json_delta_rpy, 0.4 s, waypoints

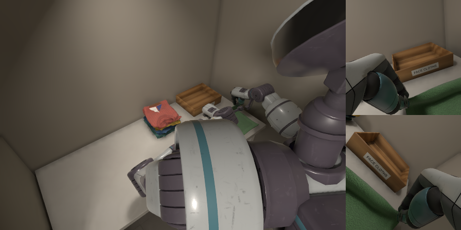R 828 -196 852, 32 -12 -94, 80 56 21, 0, tips 22 48 154, 25 65 155, 9 56 78. L 707 -13 850, 34 -13 -93, -80 -57 -21, 0, tips 20 -46 154, 26 -63 155, 9 -56 79. Base. Camera -158 256 1701, 73 -4 -68, -7 -100 -2

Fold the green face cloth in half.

{"right": {"position": {"x": -3.2, "y": -2.5, "z": 0.4}, "rotation": {"roll": 0.6, "pitch": -0.9, "yaw": 0.0}, "thumb": {"thumb_x": 2.8, "thumb_y": 28.1, "thumb_z": -11.5}, "index": {"index_x": 5.4, "index_y": -28.7, "index_z": -12.8}, "middle": {"middle_x": 0.0, "middle_y": -0.5, "middle_z": -0.4}}, "left": {"position": {"x": -2.9, "y": -2.5, "z": 0.8}, "rotation": {"roll": 0.6, "pitch": -0.9, "yaw": 0.0}, "thumb": {"thumb_x": 4.0, "thumb_y": -30.3, "thumb_z": -11.7}, "index": {"index_x": 4.0, "index_y": 26.1, "index_z": -11.3}, "middle": {"middle_x": 0.0, "middle_y": -0.1, "middle_z": 0.0}}, "base": {"forward": -0.1, "left": 0.0, "turn_left": 0.0}}
